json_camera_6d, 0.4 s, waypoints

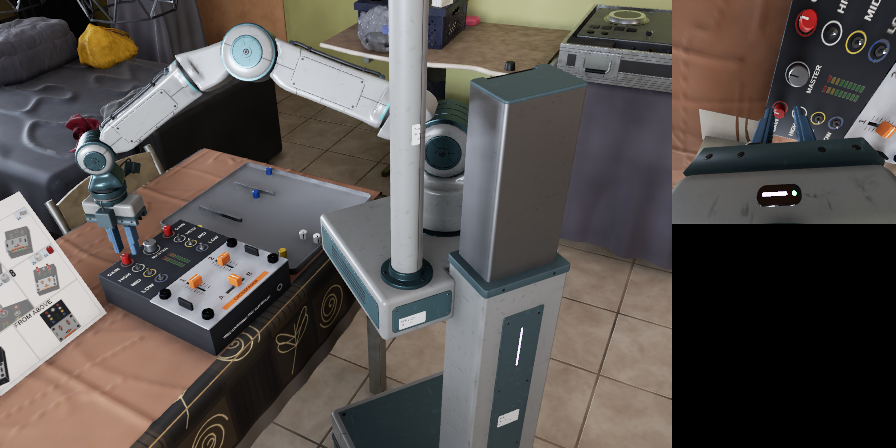R -440 48 1273, 6 82 56, 98 7 -20, 27. Base. Camera 842, -6 -83 -56
{"arm": {"position": [-0.440, 0.048, 1.273], "rotation": [0.207, -0.563, 0.800, 0.977, 0.072, -0.202], "gripper": 0.027}, "base": [0.000, 0.000, 0.000]}

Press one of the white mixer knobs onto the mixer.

{"arm": {"position": [-0.306, 0.008, 1.321], "rotation": [0.236, -0.560, 0.794, 0.970, 0.088, -0.227], "gripper": 0.027}, "base": [0.000, 0.000, 0.000]}
